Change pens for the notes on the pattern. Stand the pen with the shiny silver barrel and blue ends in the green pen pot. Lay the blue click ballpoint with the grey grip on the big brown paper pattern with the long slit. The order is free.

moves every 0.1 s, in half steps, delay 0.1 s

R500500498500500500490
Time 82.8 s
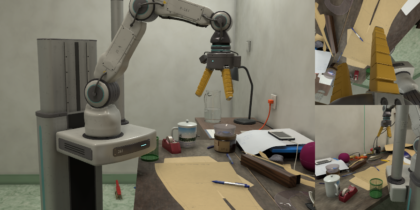C509 R548539527500600500431500427101e486465546

R500520502500496500500
R501554510500490500477
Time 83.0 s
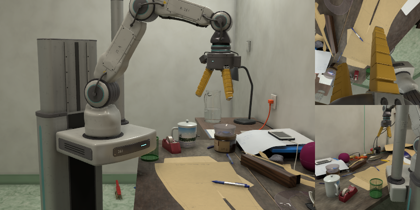C509 R548539527500600500431500427101e486465546

R502582518500484500500
R505594521500482500466
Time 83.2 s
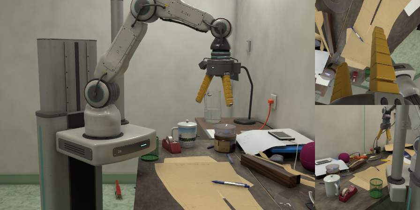C509 R548547529500600500435500424098e487466546

R505596521500480500500
R503596522500480500467
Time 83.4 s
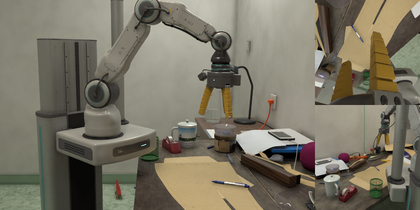C509 R549557531499600500440500420083e490467546

R503596522500480498500
R505598519500482498474
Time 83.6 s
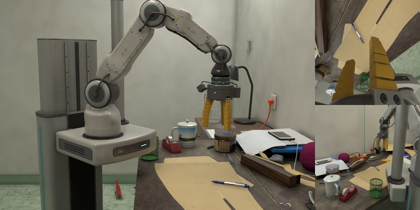C509 R550568534499600500447500416067e494470546

R505598519500484500500
R504598517500484500485
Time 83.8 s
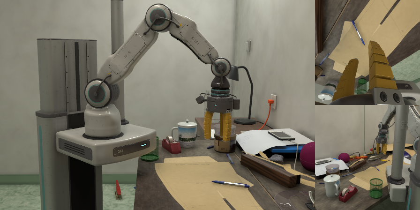C509 R550578536500600500452500412049e499474546

R504596516500486498500
R501596514500488498494
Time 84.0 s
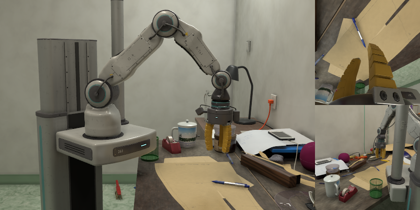C509 R551589538499600500457500410040e504479546

R501586512500490498500
R502572508500492500500
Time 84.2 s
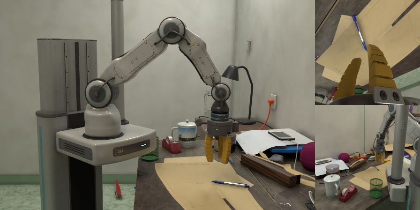C509 R551599539500600500461500408037e510484547

R501546504
hold
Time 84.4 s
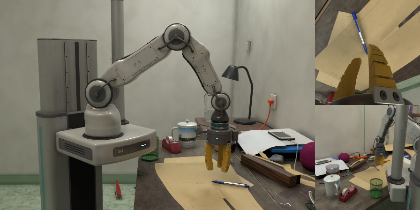C509 R551606540499600500464500407037e514489546

hold
R498498499
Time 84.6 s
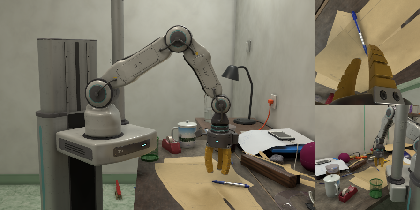C509 R552607540500600500464500407037e515491546

hold
R500504498
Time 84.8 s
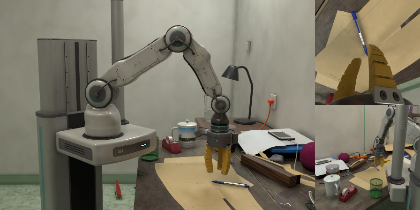C509 R552607540500600500464500407037e515491546

R501520498
R503538497
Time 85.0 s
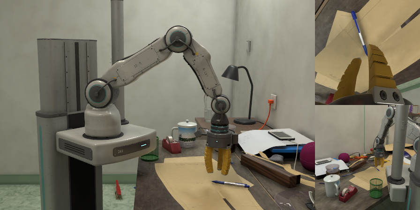C509 R552608540500600500463500407037e515491546

R505544495
R503540495
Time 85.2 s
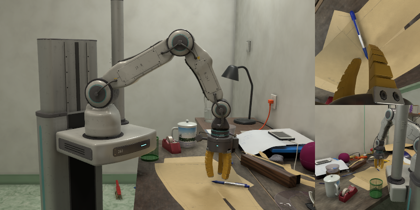C509 R552613540499600500463500407037e517494546

R501528498
R500518500500500498473
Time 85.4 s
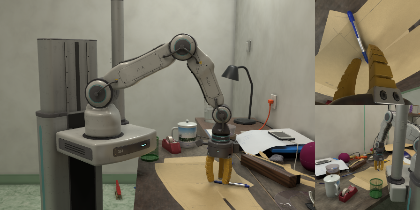C509 R553617540499600500463500407037e519498545

R498510500
hold
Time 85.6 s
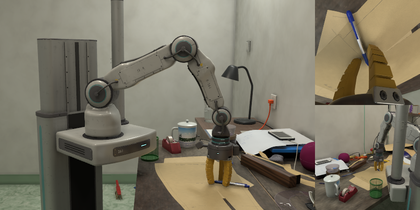C509 R553618540500600500463500407037e520499545

R498504499
hold
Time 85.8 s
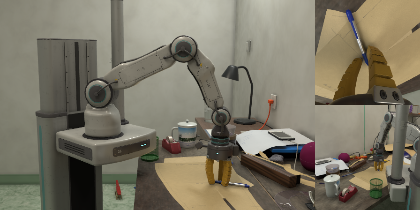C509 R553618540500600500463500407026e520499545

hold
hold
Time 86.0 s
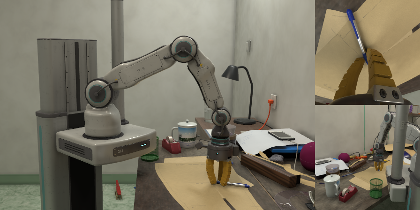C509 R553618540500600500463500407016e520500545

hold
hold
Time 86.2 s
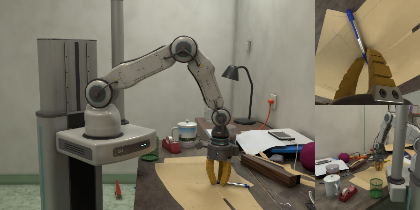C509 R553618540500600500463500407015e520500545

R497472503500498502500
R495442512500494502500
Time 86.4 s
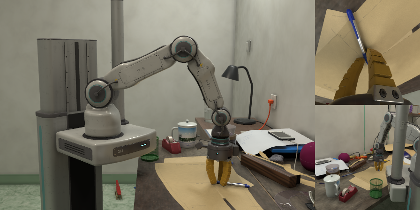C509 R552618540500600500464500407015e520500545

R488426534501484504500
R479426555502476510500
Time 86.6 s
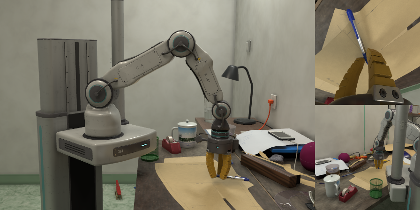C509 R552611542500600500467500406015e518495546

R476428568501470512500
R476430570501468512500
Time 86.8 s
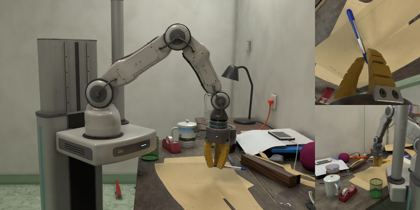C509 R550603549496600500476499403015e514489551

R476432568501466512500
R475432566501466512500
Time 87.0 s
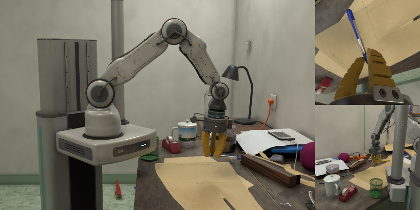C509 R547596557492600500488499401015e511484556

R475434566501468512500
R475434566501468512500
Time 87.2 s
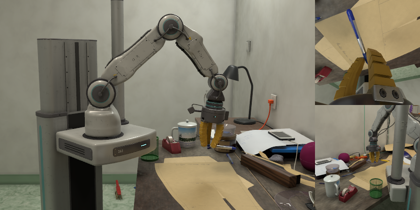C509 R545588564487599499501499400015e507480561

R477434564501466512500
R477434564501466510500
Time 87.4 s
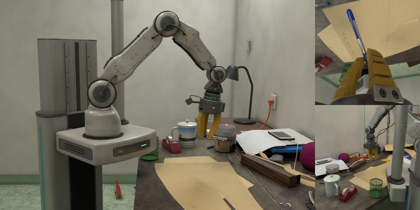C509 R542581572483599498513500401015e504477565

R478434561501466510500
R478434561501466512500
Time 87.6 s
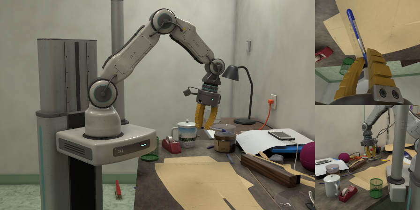C509 R540574579480598496526501403015e501475569

R478436561499468513500
R478438561499468513500
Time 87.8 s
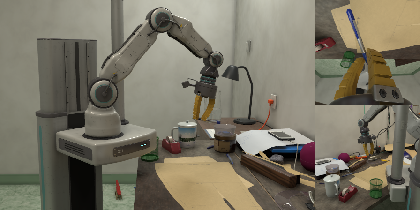C509 R538567586477597493538502407015e498473573

R481442554501470510500
R484450543500474508500
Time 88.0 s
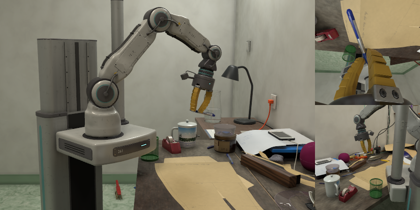C509 R535560594474596490548504412015e496473577

R491470523500486506500
hold
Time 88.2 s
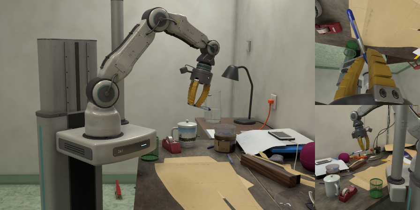C509 R534555599472595487555505417015e494472580

hold
hold
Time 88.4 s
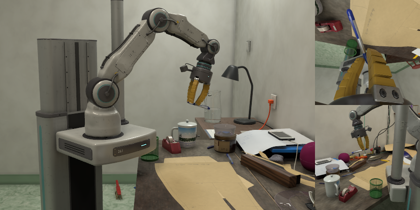C509 R534555599471595487556505417015e494473581

hold
hold
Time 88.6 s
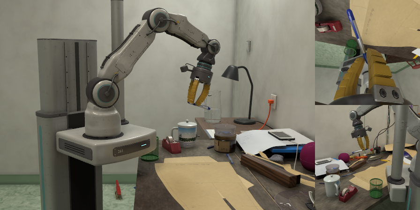C509 R534555598471595487556505417015e495473580

R499500496
hold
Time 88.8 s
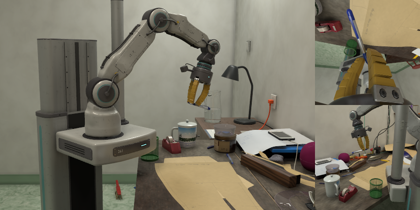C509 R534555598471595487556505417015e495473580

hold
hold
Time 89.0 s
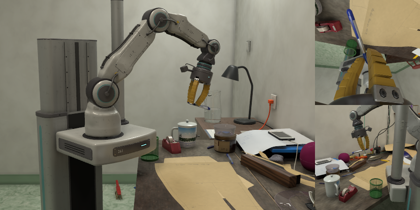C509 R534555598471595487556505417015e495473580

R468506504493498512500
R436514510483498523500
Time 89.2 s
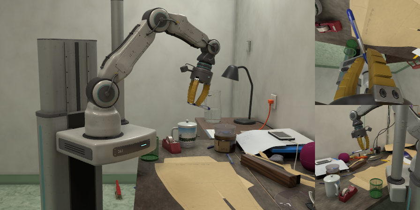C509 R533555598471595487555505417015e495473580

R423516515478498528500
R425516513476496529500
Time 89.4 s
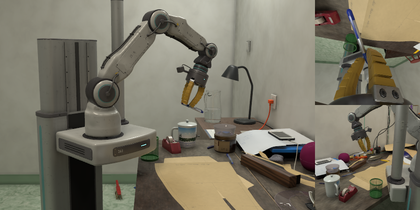C509 R525557600462590480556505417015e495474583

R426516510474494529500
R428516508474494527500
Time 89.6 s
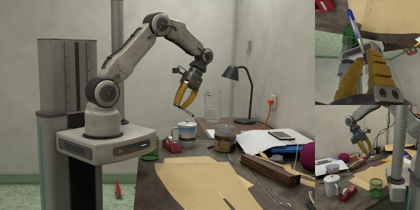C509 R517559602453583471557504418015e495476587

R428514508473492523500
R430514509472490521500
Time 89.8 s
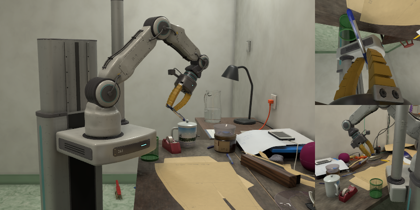C509 R509561604446575462559501419015e496479593

R433514511472488519500
R434514508469488518500
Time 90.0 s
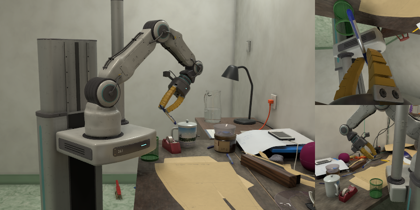C509 R502562606443566452562497422015e495482598

R436514508469486516500
R438512507471484516500
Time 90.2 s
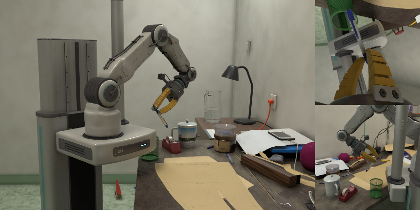C509 R494564607441556442566492426015e494486604

R442512506472482513500
R450510505473484509500
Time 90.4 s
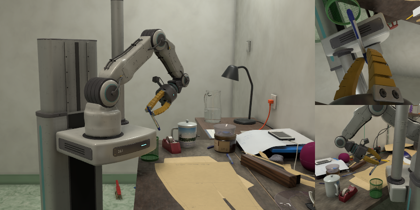C509 R488565608443546432572488431015e492490611

R469506502484490504500
hold
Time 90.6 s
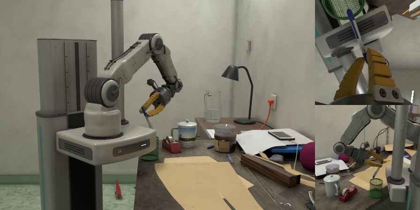C509 R482566609446538425576484437015e489494616

R503500495
hold
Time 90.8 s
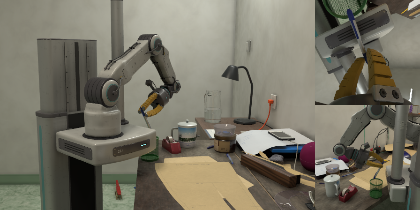C509 R482566609446538425576484437015e488495618

R501500498500500500500
hold
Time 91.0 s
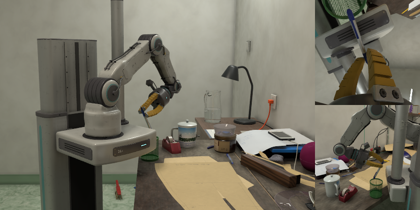C509 R482566609446538425576484437015e488495617

R500516498
R501546498
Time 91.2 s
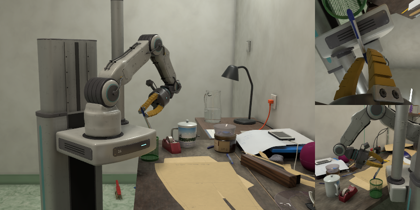C509 R482567609446538425576484437015e488495617

R501574498
R501588496
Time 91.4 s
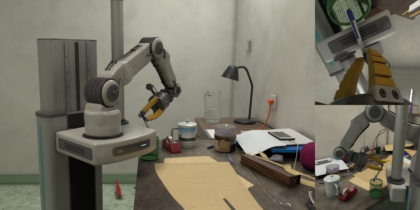C509 R482573609446537425576484437015e489498619

R501582496
R501562496
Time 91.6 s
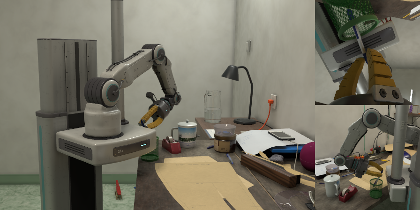C509 R482582609446537425576484437015e491505622

R499538496502500500512
hold
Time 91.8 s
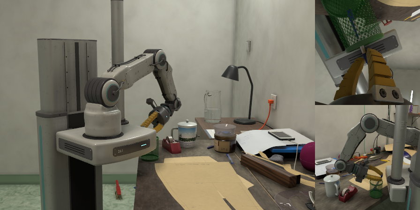C509 R482588609446537425576484437015e493510623

R500502498
hold
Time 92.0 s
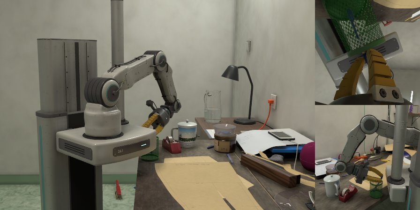C509 R482589609446537425576484437015e493512624

hold
hold
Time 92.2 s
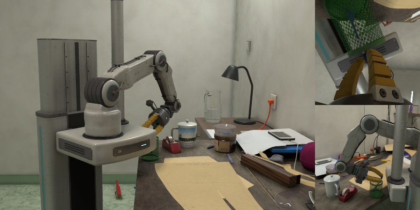C509 R482589609446537425576484437015e493512624

hold
hold
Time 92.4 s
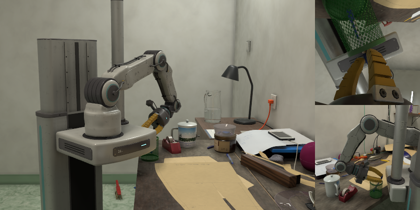C509 R482589609446537425576484437018e493512624

hold
hold
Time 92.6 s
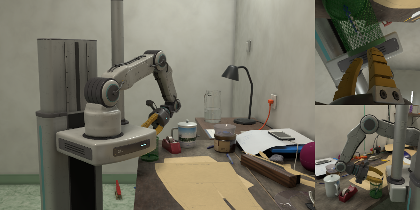C509 R482589609446537425576484437027e493512624

hold
hold
